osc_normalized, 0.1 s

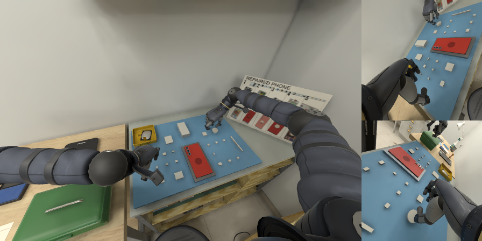R 556 -318 946, -1 4 -100, -20 98 4, 22, tips 17 21 106, 17 73 108, 6 44 74, -10 40 66, -22 39 60. L 370 32 1014, 0 0 -100, -86 51 0, 28, tips 16 -17 107, 16 -77 107, 6 -43 74, -10 -40 66, -21 -39 60. Base. Camera 131 -21 1460, 71 -18 -68, -24 -97 0

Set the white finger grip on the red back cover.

[0.027, -0.049, -0.022, -0.004, -0.001, 0.052, 0.54, 0.000, 0.000, 0.000, 0.000, 0.000, 0.000, 0.000, 0.000, 0.000, 0.000, 0.000, 0.000, 0.000, 0.000, 0.000, 0.000, 0.000, 0.000, 0.000, 0.000, 0.000, 0.42, 0.000, 0.000, 0.000, 0.000, 0.000, 0.000, 0.000, 0.000, 0.000, 0.000, 0.000, 0.000, 0.000, 0.000, 0.000, 0.000, 0.000, 0.000]
